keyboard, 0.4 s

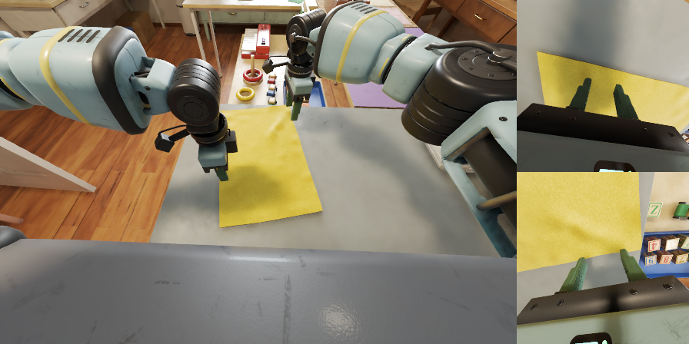R 109 380 462, 1 100 0, -13 0 99, 59. L -88 369 229, 2 100 -1, -12 1 99, 41. Base. Camera 428, 0 86 51, 100 0 0

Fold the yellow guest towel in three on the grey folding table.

R> d2 r15 s15 L> r1
